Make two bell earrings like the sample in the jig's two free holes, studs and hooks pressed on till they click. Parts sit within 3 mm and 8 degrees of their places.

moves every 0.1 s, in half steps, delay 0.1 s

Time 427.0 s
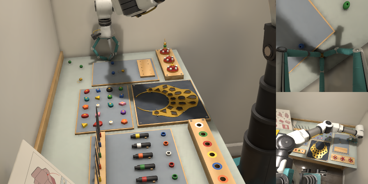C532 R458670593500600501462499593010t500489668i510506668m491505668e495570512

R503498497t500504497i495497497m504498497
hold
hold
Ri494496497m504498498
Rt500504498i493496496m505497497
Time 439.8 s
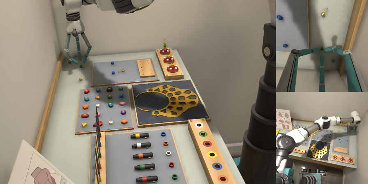C532 R426656576499600505406497535026t500481699i517510700m483510699e490564505

hold
hold
hold
R507494494
R507492492
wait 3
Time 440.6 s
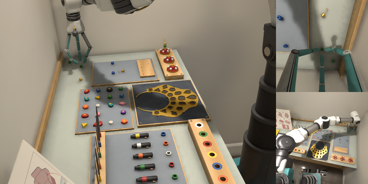C532 R427655575499600505406497535026t500481699i517510700m483510699e489564503

R505496498
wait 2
R505502498
R505510498
R503520499
R503526499
R503526499
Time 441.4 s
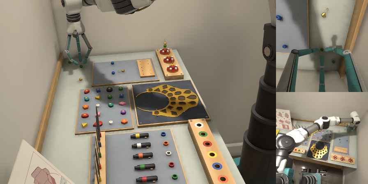C532 R427658575499600505406497535026t500481699i517510700m483510699e490565506

R503520497
R506512496
hold
hold
hold
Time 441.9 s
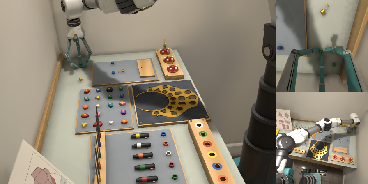C532 R426662576499600505406497535026t500481699i516510700m483510699e492566509

hold
hold
hold
R509496495
hold
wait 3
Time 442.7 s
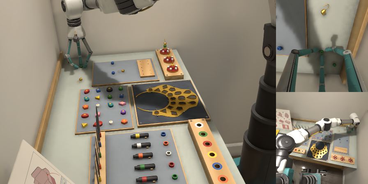C532 R426662576499600505406497535026t500481699i516509699m483510699e492566508

R506494496
Ri501499500
hold
hold
Ri499500500
Ri499500500
R506494496
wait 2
Rt500505500i496498500m504497500
hold
Rt500505500i496498500m504497500
Rt500505500i496498500m504498500
Rt500505500i496498500m504498500
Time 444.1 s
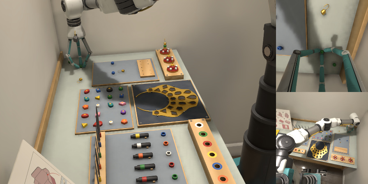C532 R426662576499600505406497535013t500488700i511507700m489506700e492566508

Rt500505500i496497500m505498500
Rt500503499i495497498m505498498
Rt500507497i490494496m510494496
Rt500508496i489494495m511493495
hold
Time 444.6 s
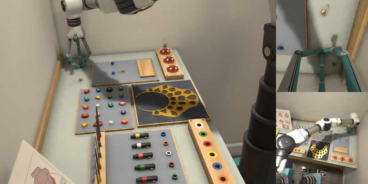C532 R426661576499600505406497535010t500490699i510506700m490506700e492566508

hold
Rt500506498
hold
hold
R509472495
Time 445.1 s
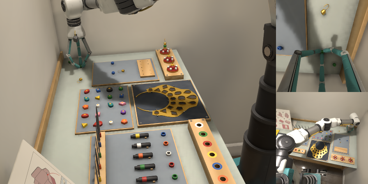C532 R426661576499600505406497535010t500490699i510506699m490505699e492566508

R516450493
R538438487500498500500
R565444479501496498500e462492407
R588452475501494498500e464490397
R616458470501490498500e467484391
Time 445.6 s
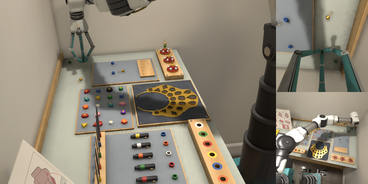C532 R436652573499600505406497533010t500490699i510506699m490505699e485564492

R642458465500488500500e470474393
R661462460500486500500e475470401
R671462457501484498500
R673464456499482497500
R673466456499482497500
